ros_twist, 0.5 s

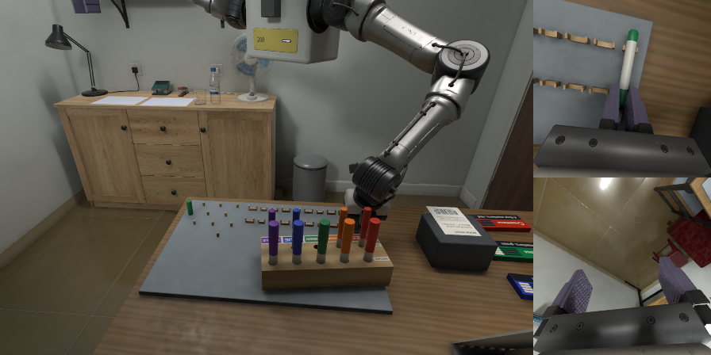R 565 -312 1305, 0 0 -100, 0 100 0, 94. L 300 509 820, -30 -25 -92, -64 77 0, 12. Camera 911 791 1279, -62 -63 -47, -71 70 0

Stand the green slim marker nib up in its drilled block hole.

right_twist: {linear: {x: 0.000, y: 0.000, z: 0.000}, angular: {x: 0.00, y: 0.00, z: 0.00}}
right_gripper: {position: 0.094}
left_twist: {linear: {x: 0.020, y: -0.001, z: 0.065}, angular: {x: 0.16, y: -0.16, z: 0.02}}
left_gripper: {position: 0.009}
